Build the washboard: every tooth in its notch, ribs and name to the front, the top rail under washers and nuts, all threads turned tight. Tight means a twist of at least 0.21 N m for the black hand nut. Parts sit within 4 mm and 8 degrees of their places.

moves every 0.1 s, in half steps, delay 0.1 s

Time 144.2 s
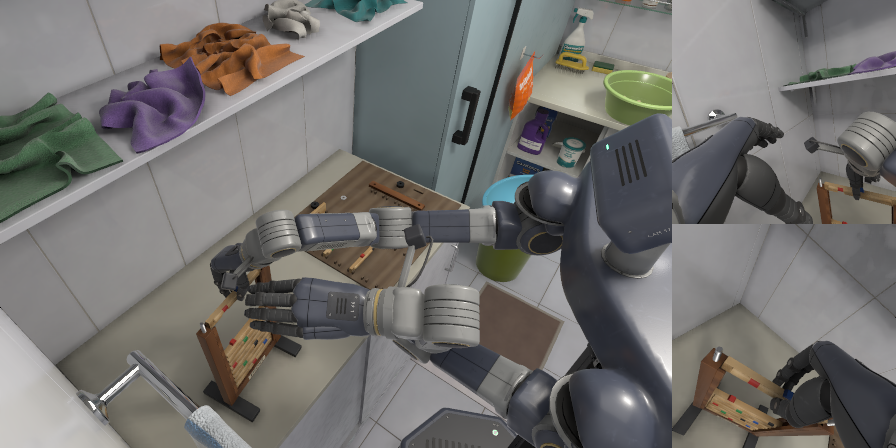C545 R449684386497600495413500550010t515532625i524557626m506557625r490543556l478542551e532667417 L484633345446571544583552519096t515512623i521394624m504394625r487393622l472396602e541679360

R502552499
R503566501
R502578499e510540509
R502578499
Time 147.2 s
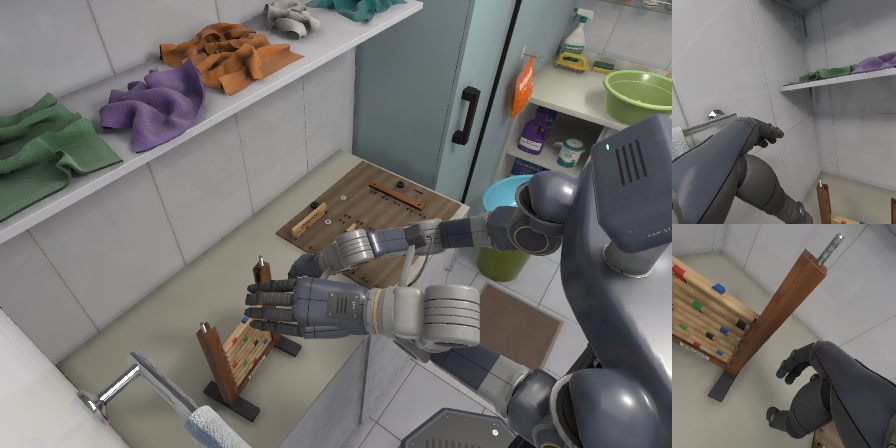C545 R485720415498600498415500552038t515520624i523573626m506573625r490540566l479540559e563705446 L484633345446571544583552519096t515512623i521394624m504394625r487393622l472396602e541679360

R523520602e561516533
R519518604500502500500e556510531
R519514604502504499500e551508524
R521514603e547506519
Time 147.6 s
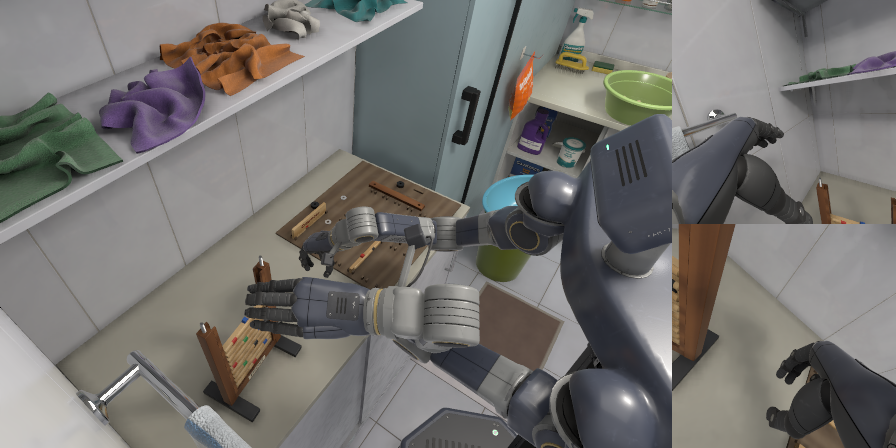C545 R490725438499600498415500553038t515520624i523573626m506573625r490540566l479540559e577710453 L484633346446571544583552519096t515512623i521394624m504394625r487393622l472396602e541679360

R526516601e550506516
R534516598501502502500e552508513
R545516594501504502500
R556518588502504499500
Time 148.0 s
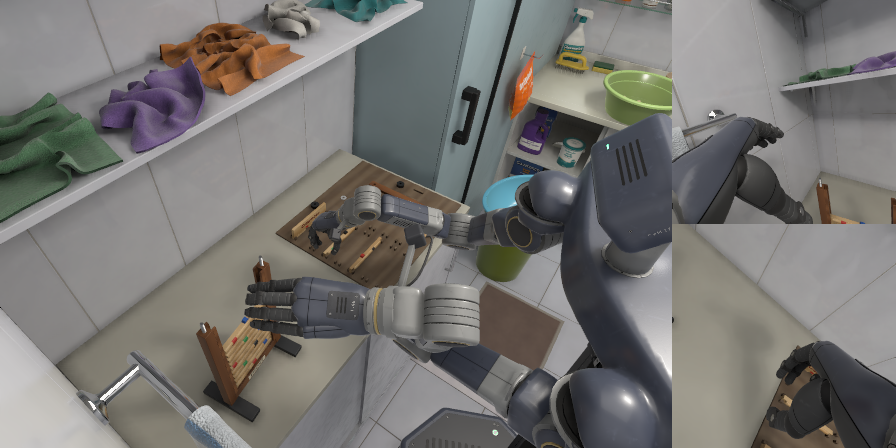C545 R495728461499600498416500555038t515520624i523573626m506573625r490540566l479540559e589711456 L484633346446571544583552519096t515512623i521394624m504394625r487393622l472396602e541679360

R566518580
R574518573500502500500
R583518563500502500500e564518483
R590518554502502499500e565518474
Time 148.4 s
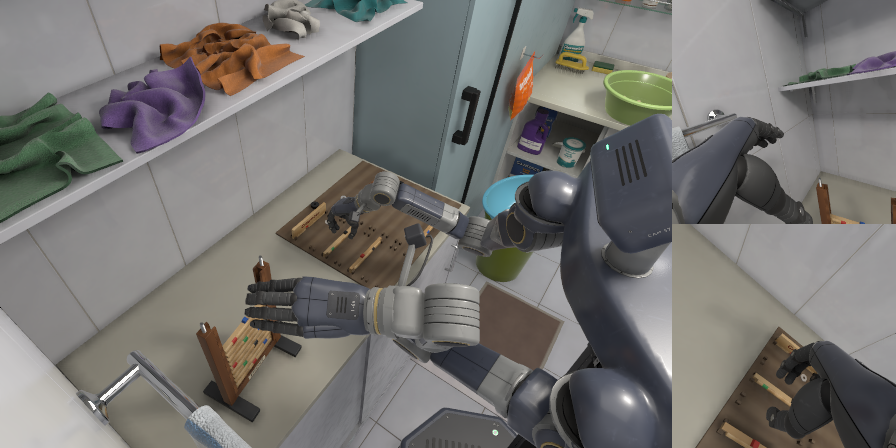C545 R509733479499600499418500557038t515520624i523573626m506573625r490540566l479540559e601715454 L484633346446571544583552519096t515512623i521394624m504394625r487393622l472396602e541679360

R596520546502504499500e561522463
R599518538
R601518531
R603516531499502498500e523530436
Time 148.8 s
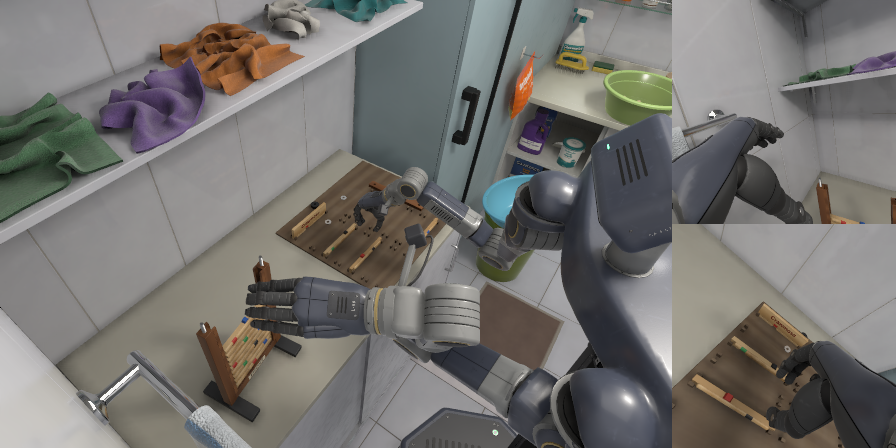C545 R530737491499600499419499558038t515520624i523573626m506573625r490540566l479540559e615720446 L484633346446571544583552519096t515512623i521394624m504394625r487393622l472396602e541679360

R603516531e499532428
R602518529502502499500e486528433
R604518528502502499500e482522445
R604518528501502497500e479514461
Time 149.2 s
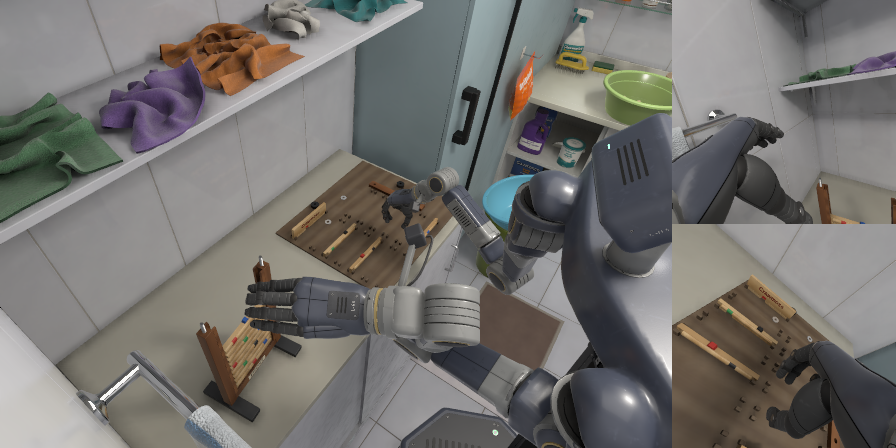C545 R552742498499600500420499560038t515520624i523573626m506573625r490540566l479540559e617727431 L484633346446571544583552519096t515512623i521394624m504394625r487393622l472396602e541679360

R595522527501502497500e478508476
R581528524499502498500e479506484
R554538514e479506484
R530544506e480506482
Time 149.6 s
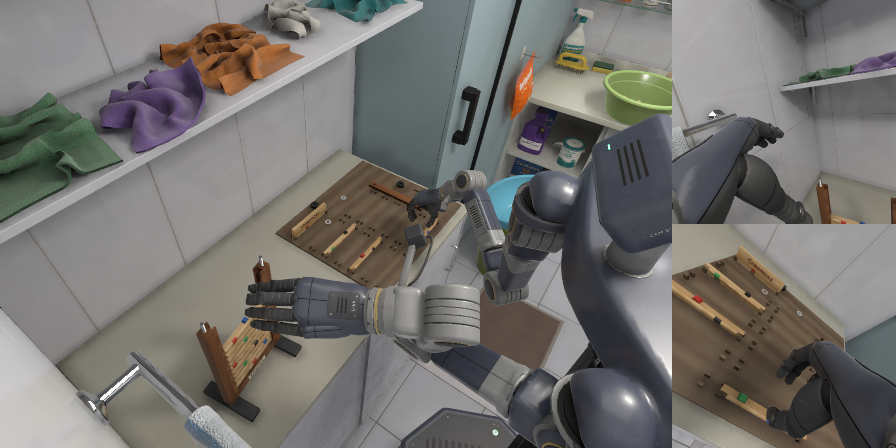C545 R573747504499600500421500561038t515520624i523573626m506573625r490540566l479540559e612729424 L484633346446571544583552519096t515512623i521394624m504394625r487393622l472396602e541679360

R513530502
hold
hold
hold
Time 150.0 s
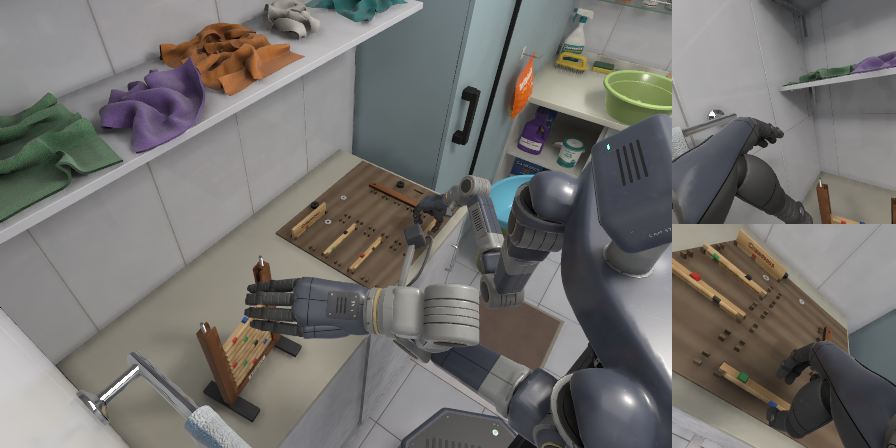C545 R577753505500600499421500561038t515520624i523573626m506573625r490540566l479540559e610730422 L484633346446571544583552519096t515512623i521394624m504394625r487393622l472396602e541679360

R501512497t500505500i500494500m500495500
R501526496
R501530496i500494500m500495500
R499526498t500503500i500494500m500495500
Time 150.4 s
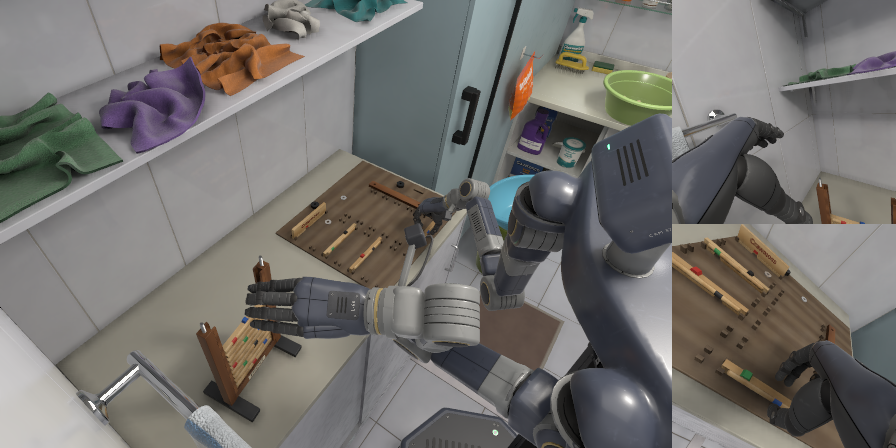C545 R577757505500600499421500561029t515524624i523568626m506569625r490540566l479540559e610730420 L484633346446571544583552519096t515512623i521394624m504394625r487393622l472396602e541679360

R500520500t500503500i500494500m500495500
R501512497t500503500i500494500m500495500
Rt499504500i500494500m500495500
R501500497t499504500i500494500m500495500
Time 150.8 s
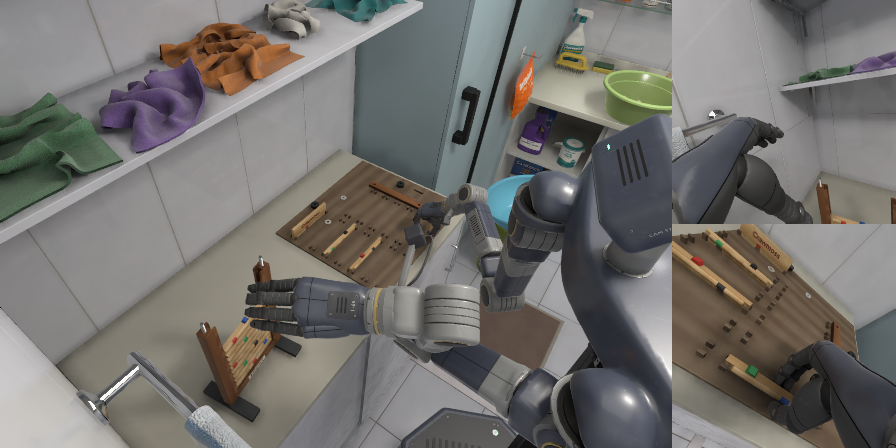C545 R577761505500600499421500561020t516527624i523561626m506563625r490540566l479540559e609731419 L484633346446571544583552519096t515512623i521394624m504394625r487393622l472396602e541679360

Rt500504500i500494500m500495500
Rt500504500i500497499m500495499
Rt500504500i500499499m500494500
Rt500501500i500496499m500499500
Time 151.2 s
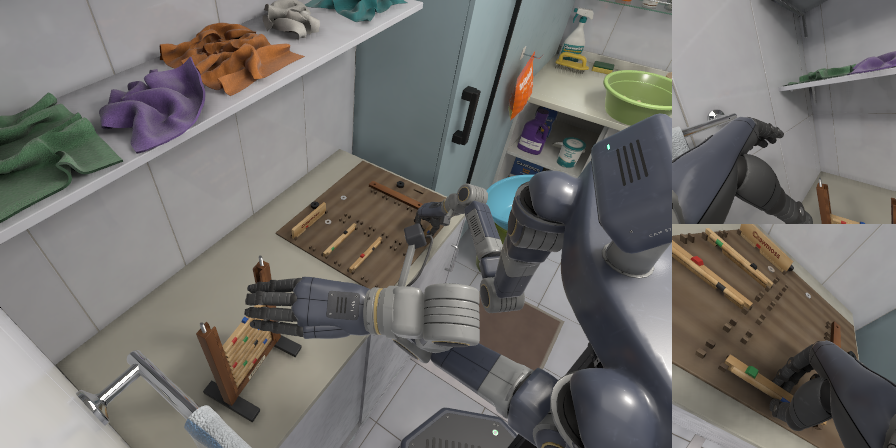C545 R577761505500600500421500561012t515530624i524557626m506558626r490540566l479540559e609731419 L484633346446571544583552519096t515512623i521394624m504394625r487393622l472396602e541679360

Rt501506498i499493498m500498498r500500499
Rt501510497i498491498m500496497r500500497l500500497
Rt501512496m500494497l501500497
Rt501511497i498492497r500500497
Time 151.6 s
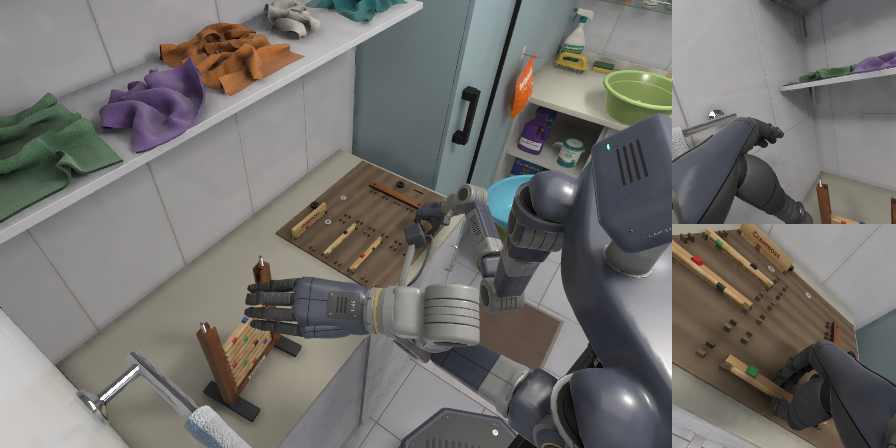C545 R577761505500600500421500561010t515531624i524556626m506557625r490540564l478540557e609731419 L484633346446571544583552519096t515512623i521394624m504394625r487393622l472396602e541679360

Rm499495498r500500497l501501498
Rl500500498
Rr500500497l500500498
R501492497r500501497l500500498
R499474496
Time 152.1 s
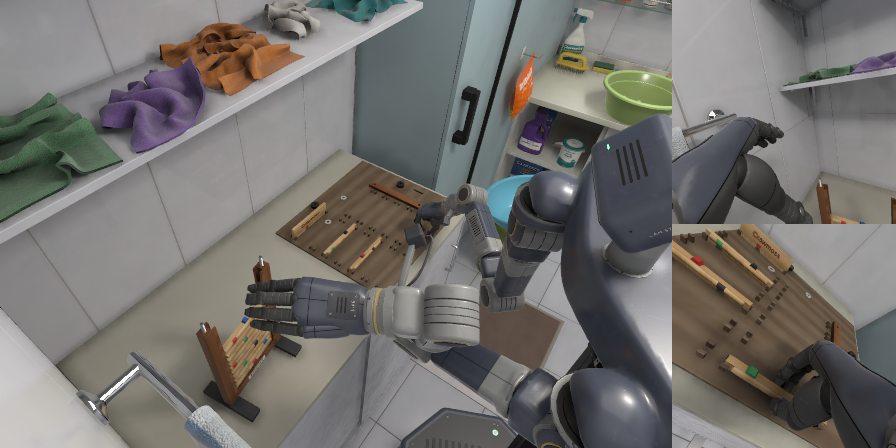C545 R576761505500600499421500561010t515532624i524556626m506557625r490540560l479540554e609731419 L484633346446571544583552519096t515512623i521394624m504394625r487393622l472396602e541679360

R490454495r500501498l500501498
R466440489
R440436481500498500500r500501498l500501498
R423440477
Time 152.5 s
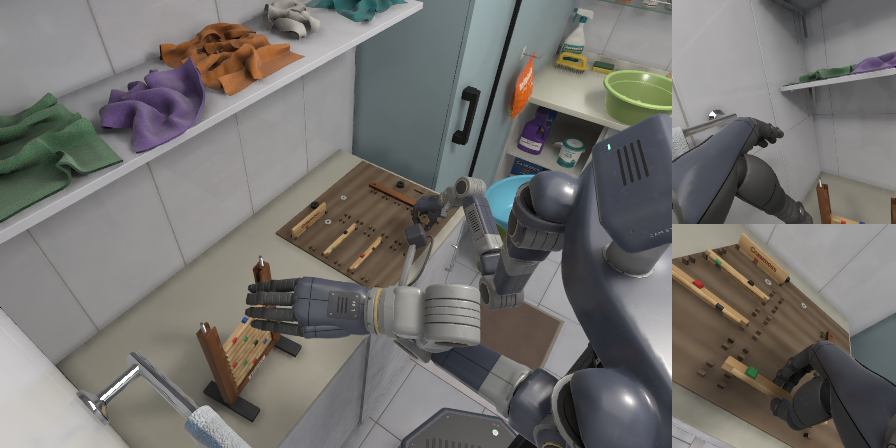C545 R571751503500600500421500561010t515531624i524556626m506557625r490541558l478541552e609730421 L484633346446571544583552519096t515512623i521394624m504394625r487393622l472396602e541679360

R416446475499496503500
R412446475r499501499
R412446475498498501500
R414446474498496501500
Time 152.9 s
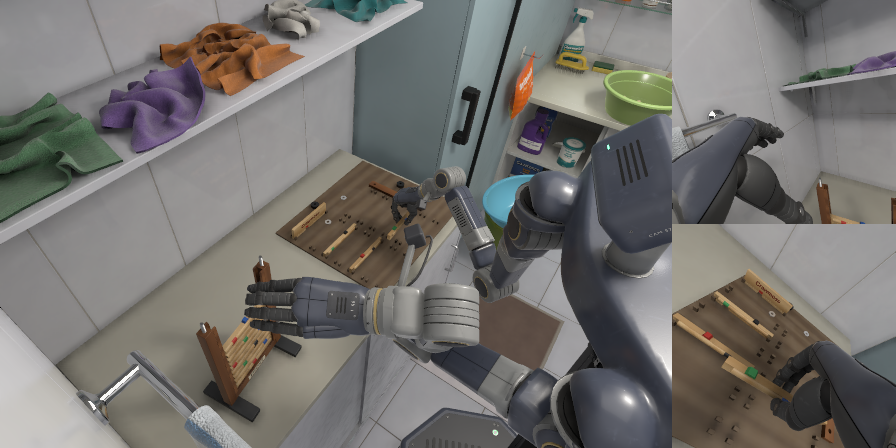C545 R552739498499600499419500559010t515531624i524556626m506557625r490542556l478541551e607729427 L484633346446571544583552519096t515512623i521394624m504394625r487393622l472396602e541679360

R413448472499496503500
R413448472499498503500e473476555
R414446474499498503500
R416446473499496503500
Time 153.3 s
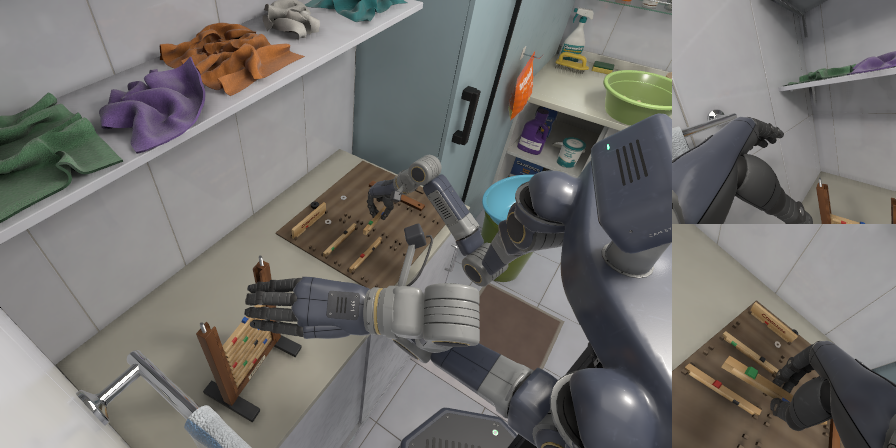C545 R535730493499600498418500557010t515531624i524556626m506557625r489542556l478541551e602725439 L484633346446571544583552519096t515512623i521394624m504394625r487393622l472396602e541679360

R416446469
R419444464498496501500
R421442459
R425440453499498503500
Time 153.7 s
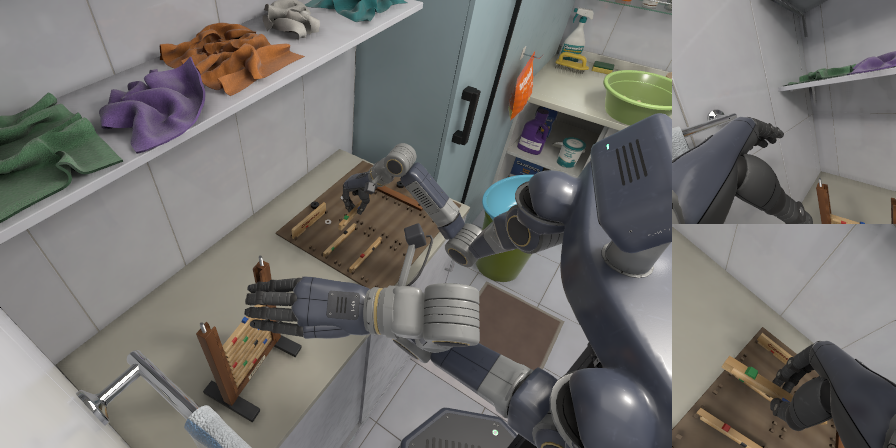C545 R516718487498600496417501555010t515531624i524556626m506557625r489542556l478541551e591717449 L484633346446571544583552519096t515512623i521394624m504394625r487393622l472396602e541679360

R430438449499496503500
R437438444499496503500
R439436439
R444436435499498503500
